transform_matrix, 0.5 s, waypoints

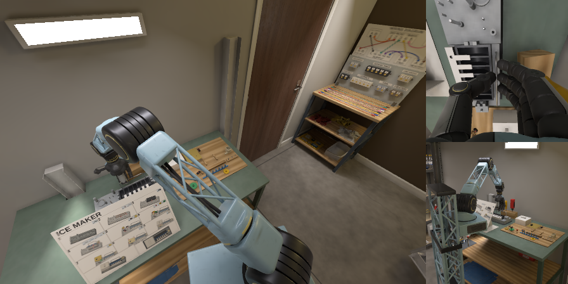R 672 552 113, 0 0 -100, 96 27 0, 1, tips 0 -14 176, 30 8 178, 0 10 178, -30 13 178. Base. Camera 20 184 929, 71 -17 -69, -24 -97 0
matrix: -0.274 0.962 -0.005 0.672 0.962 0.274 -0.001 0.552 0.000 -0.005 -1.000 0.113; gripper: 0.001; thumb: 0.000 -0.014 0.176; index: 0.030 0.008 0.178; middle: 0.000 0.010 0.178; ring: -0.030 0.013 0.178
base: 0.000 0.000 0.000

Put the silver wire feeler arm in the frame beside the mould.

matrix: -0.278 0.960 -0.004 0.673 0.960 0.278 0.004 0.552 0.005 -0.003 -1.000 0.113; gripper: 0.004; thumb: 0.000 -0.016 0.176; index: 0.030 0.011 0.178; middle: 0.000 0.013 0.178; ring: -0.030 0.015 0.178
